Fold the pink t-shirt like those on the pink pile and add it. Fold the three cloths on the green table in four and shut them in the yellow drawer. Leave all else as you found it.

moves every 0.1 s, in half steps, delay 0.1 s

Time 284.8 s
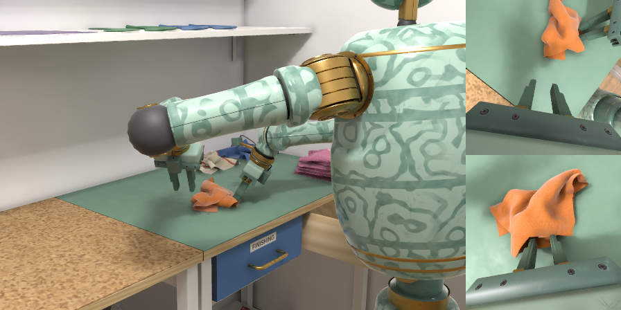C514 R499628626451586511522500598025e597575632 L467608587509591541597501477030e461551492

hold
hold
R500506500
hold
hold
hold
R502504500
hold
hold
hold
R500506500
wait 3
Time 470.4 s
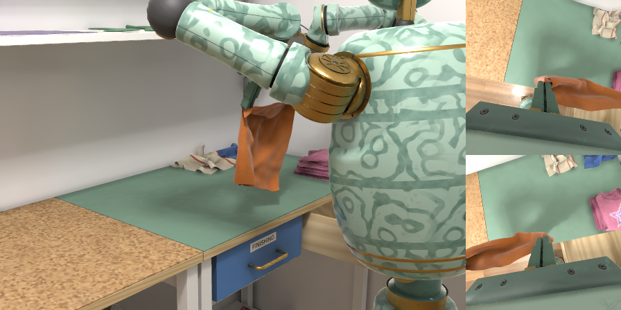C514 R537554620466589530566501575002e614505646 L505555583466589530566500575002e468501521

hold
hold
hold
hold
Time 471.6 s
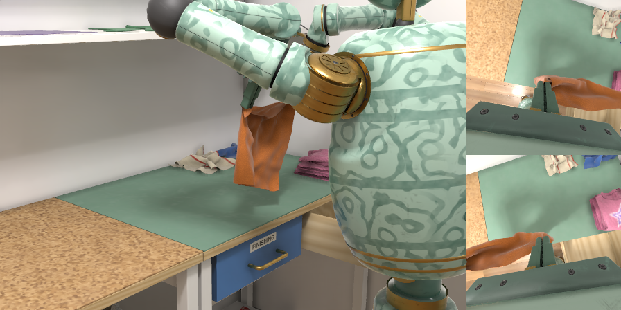C514 R537554620466589530566501575002e614505646 L505555583466589530566500575002e468501521

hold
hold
R508500492498500499500 L508498492498500499500
R517500484497500495500 L517498484495500495500
R527500477494498491500 L526500473492498492500e502496500
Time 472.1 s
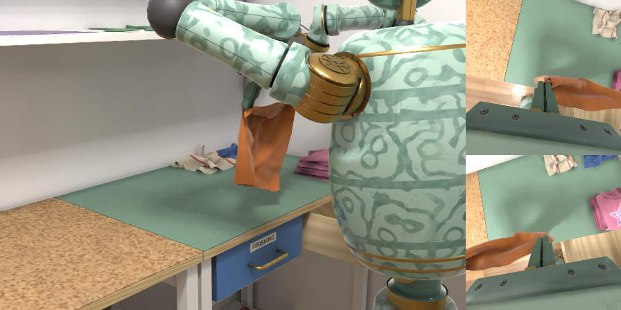C514 R537554619466590529566501575002e614505646 L505555583467590529566500575002e468501521

R536502469491498490500 L533502467491498490500
R539506466489500488500 L537504464489500488500
R539508466488500484500 L537506464487500487500
R537512466486500483500 L537510464486500485500
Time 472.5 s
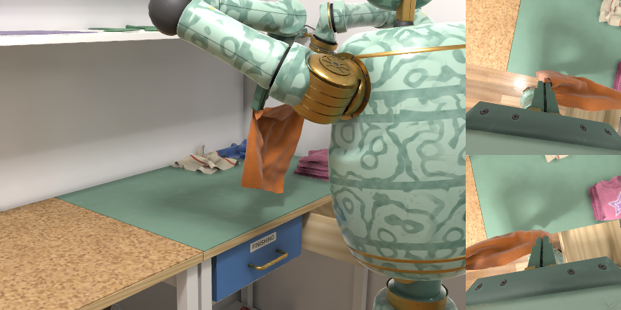C514 R545555612474594522566500575002e616502645 L513556575474594522566500575002e469499520

R534518469486500483500 L533514467486500483500
R524528480488500484500 L525524477486498485500
R514536489491500488500 L515534486489498488500
R507542494494500493500 L506540492494500493500
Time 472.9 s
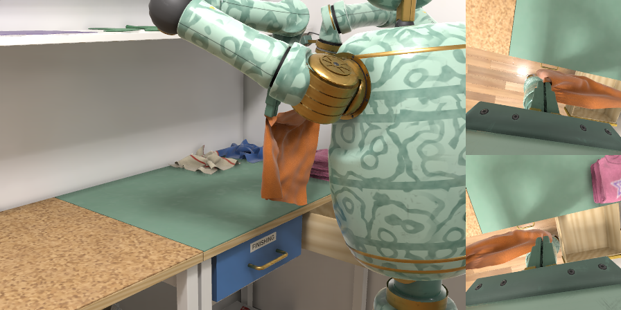C514 R552560607485598513566500575002e615503645 L519560569485598512565501576002e468501521

R503544495 L503544497
R503544497 L503544497e490536517
R504546499498500500500 L503544497
R502546500 L501546498500500500500
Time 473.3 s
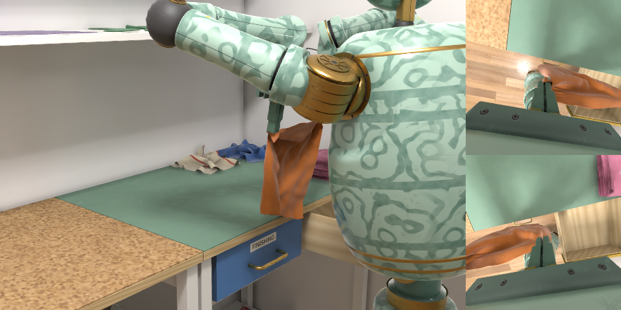C514 R552569606487599512566499575002e613507647 L520569569487599510566501575002e467507524

R502546500e490538509 L501546498e494518508
R500544498e489538507 L501546498500500498500e494534510
R500544498500500500500e489534507 L501544498e494544510
R500544500e491532504 L500544500e494540510
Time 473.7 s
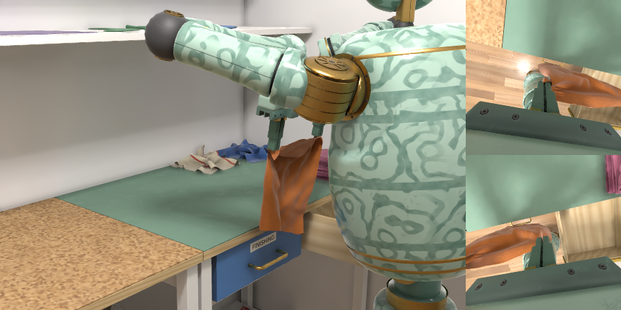C514 R552580606487599511566500575002e611517649 L520580569488599510566500575002e465516527

R500546500e493536506 L498546500e496538509
R495544505 L493542506e498538507
R488542511 L488540509
R483538514 L483538514500500502500
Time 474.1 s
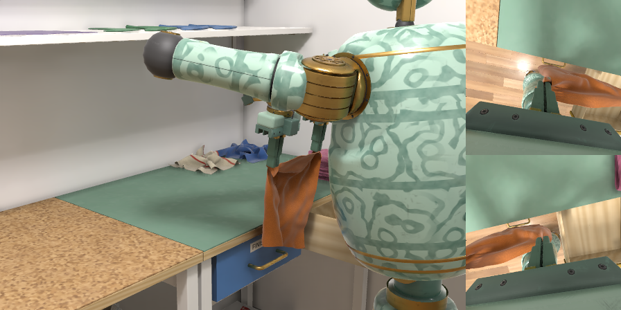C514 R551590607488599510566500575002e610525650 L519590569488599510566500575002e464524528

R479534517502500501500 L479536517
R478532522 L476532520502500501500
R476530522 L474530521
R473528523 L472528521
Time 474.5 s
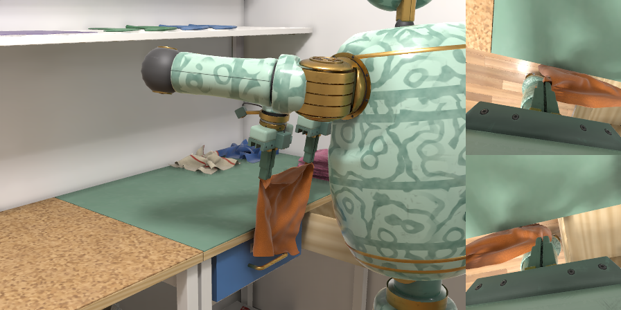C514 R547598611487599511565500576002e608531650 L514598574487599511566500575002e463531527

R471526525502500501500 L473526523500500502500
R473524525 L471524525
R471522525503500503500 L471524525502500501500
R469522526 L469522526
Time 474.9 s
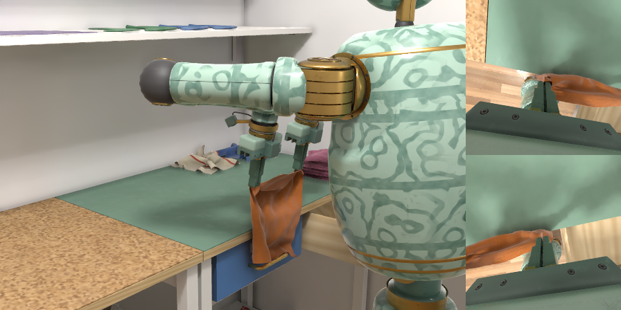C514 R540604617487598512565500576002e606536649 L508604579487598511566501575002e462536526

R469520526 L469520526503500503500
R470518528 L469518526
R468514528 L468516528
R468512528503500503500 L466512529502500501500
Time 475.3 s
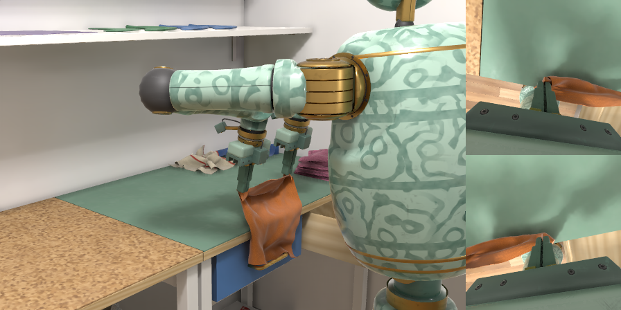C514 R533609623486598512565500576002e603540648 L501609585485598512566501575002e462539526

R468510528 L466510529
R466506529 L466506529
R466502531503500503500 L466502529503498503500
R466498531 L466498531503500505500
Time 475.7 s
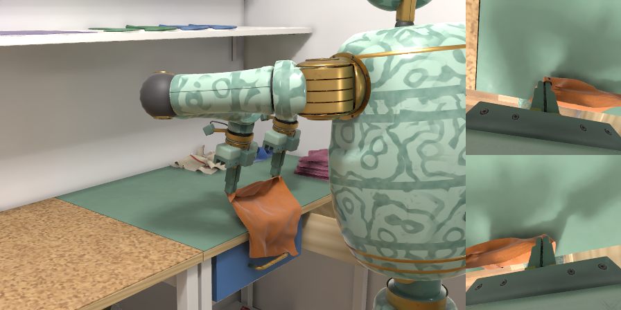C514 R525611629484598514565500576002e600543646 L493611592485598513566500575002e462541526

R466494531503500505500 L464494531505500505500
R464492531505500505500 L464492531505500505500
R464490529505500505500 L464492529505500505500
R466490529505500505500 L464490529503500505500
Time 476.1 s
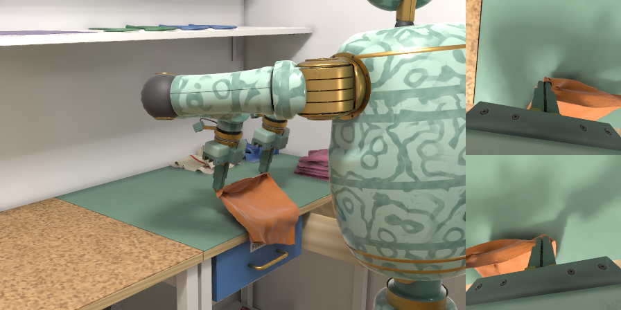C514 R519610635482597516565500576002e597543645 L486610598482597516566500575002e463541527

R466488531506500507500 L464488531503500505500
R466488531506502507500 L466486531506500507500
R466486531503502505500 L466486529506500507500
R466484529505500505500 L466486529505500505500
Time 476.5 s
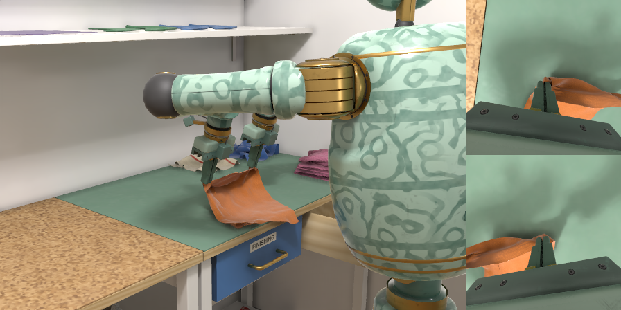C514 R510607643477595520566500575002e592544642 L478607605477596519566500575002e464541529

R468484528506500507500 L466484529505500505500
R468482528506500507500 L468482528506498507500
R470480528505500505500 L470478528506498507500
R476482520505500505500 L474482521503500505500
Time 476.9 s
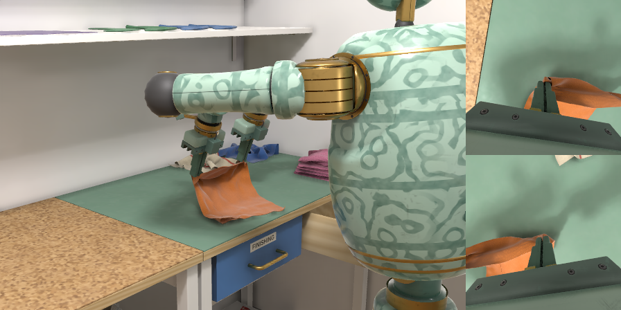C514 R502604649474594523566500575002e588543640 L470604612474594523565500576002e464540531

R483486514 L483486514503500503500
R492490508 L492492508
L498496500500500502500
hold
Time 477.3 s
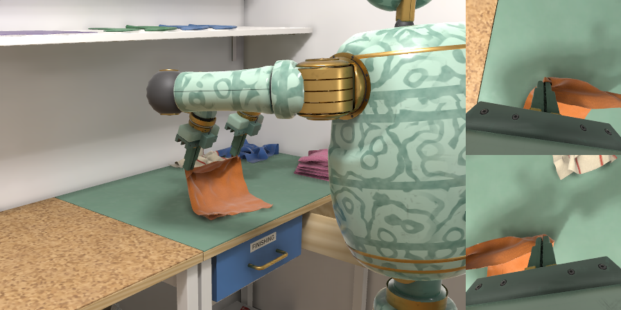C514 R499602652472593524566500576002e586543639 L467602615472593524565500576002e465540532

hold
hold
R502488500503500503500 L500488500500496502500
R501474498506500507500 L500476498503492503500
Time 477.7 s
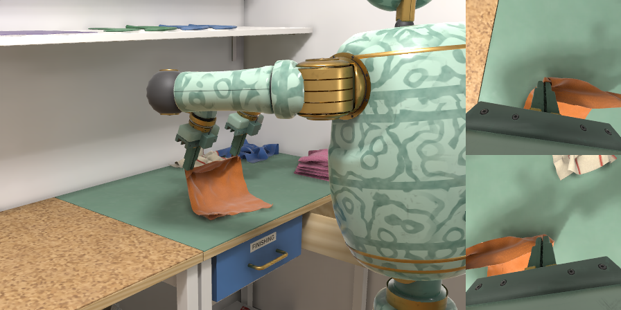C514 R499601652472593525566500576002e587542639 L467601615471593524565501576002e465539532

R505460495508500508500 L503460495503490503500
R507452494509500510500 L505452495503486503500
R509448494509500510500 L506448492503484505500
R509448494509500510500 L510448491503484505500
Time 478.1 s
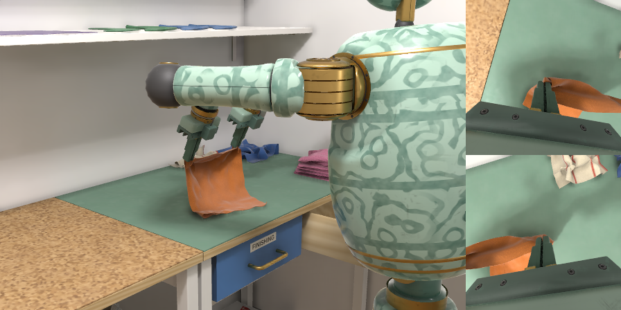C514 R500592651465589530566500576002e591538643 L467593614467591524558500581002e465534532

R510448489509500512500 L510448489503484505500
R512448489509500512500 L510450489503484505500
R512450489509502510500 L510450491504484507500
R512452489511502510500 L512452491502482508500
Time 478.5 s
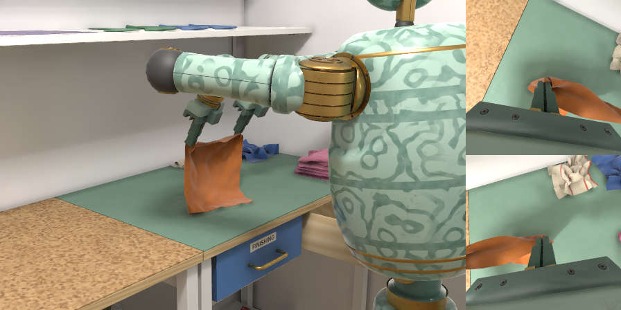C514 R502581649458583536565500576002e596532645 L469582612460589522548500588002e465526533

R514454490511500510500 L512456489501482506500
R514456489509500510500 L513456487501480506500
R515458486509500510500 L515458486502480508500
R517456486509500510500 L517458486502480508500
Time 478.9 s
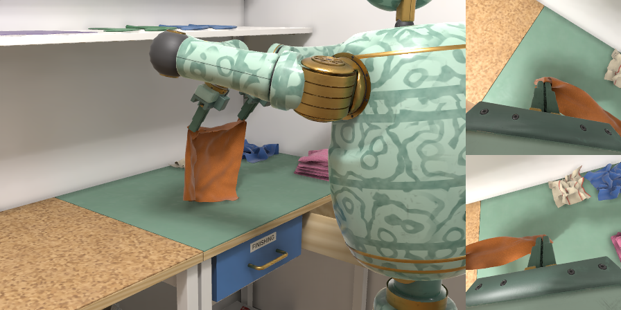C514 R505572647452577542566500575002e601528647 L472572610453586518535500594002e468517535

R519456483509500510500 L519456483502480508500
R521458483509500510500 L521456483502480508500
R520458481509500510500e519474504 L522458480501480506500
R521458483509500510500 L522460480501482506500
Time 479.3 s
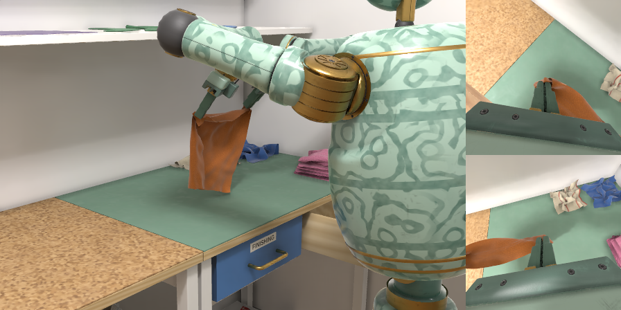C514 R509564644446571546566500576002e604525648 L475564606446583512523500597002e471510536

R519466483508500508500 L519466483501484506500
R514476489506502507500 L514474489499488504500
R507488494 L507486494499494502500
hold
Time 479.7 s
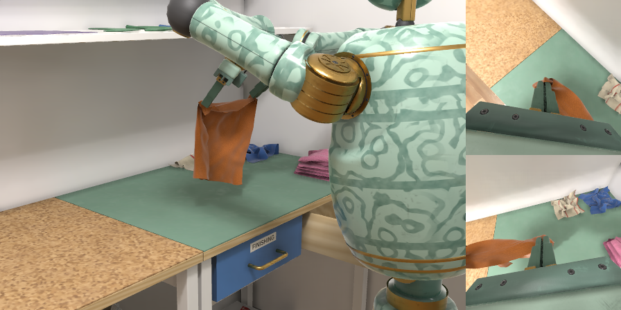C514 R513556640442564550566500575002e607520648 L480556603442581506511500599002e476500538

hold
hold
hold
hold
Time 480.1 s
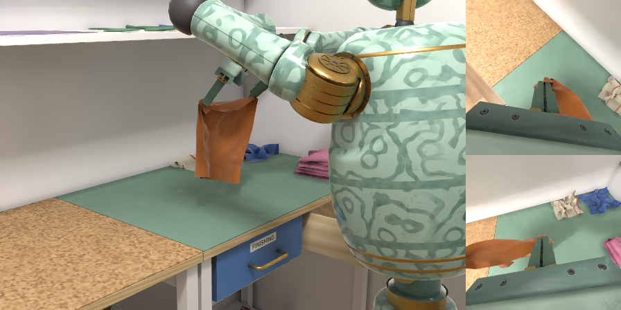C514 R513556640442564551566500575002e607520648 L480556603441581506511500599002e476500538

hold
hold
hold
hold
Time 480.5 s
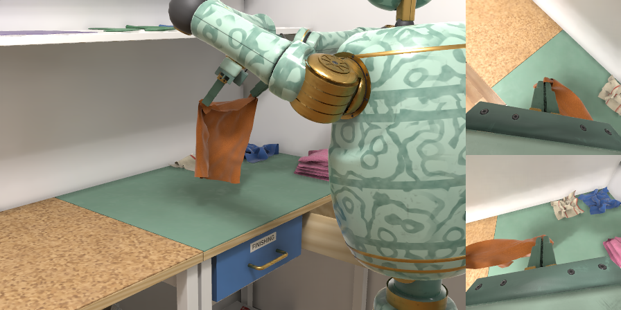C514 R513556640442564551566500575002e607520648 L480556603442581506511500599002e476500538

hold
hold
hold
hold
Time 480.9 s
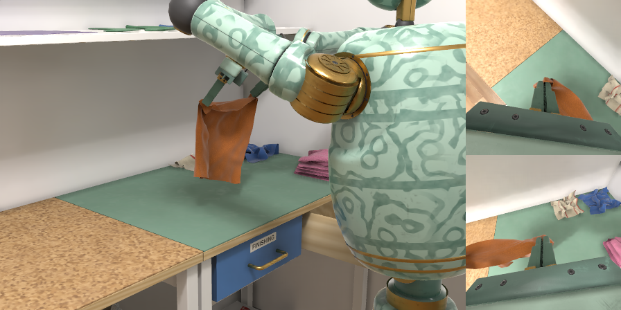C514 R513556640442564551566500575002e607520648 L480556603442581506511500599002e476500538

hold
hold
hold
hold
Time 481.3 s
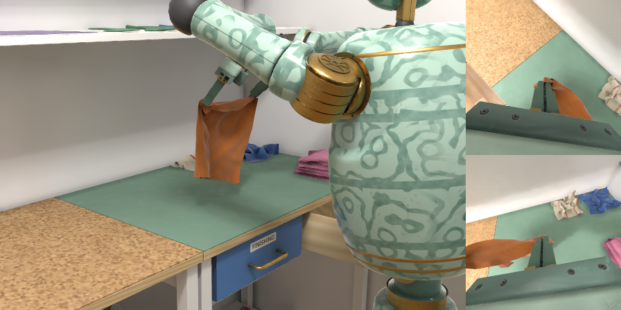C514 R513556640442564551566500575002e607520648 L480556603442581506511500599002e476500538

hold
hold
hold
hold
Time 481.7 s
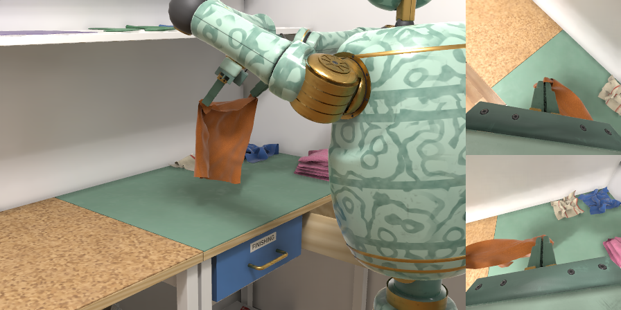C514 R513556640442564551566500575002e607520648 L480556603442581506511500599002e476500538

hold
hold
R493498506 L495498505502502500500
R484498512500500498500 L487498513502504500500
R476500518 L476500520500508500500
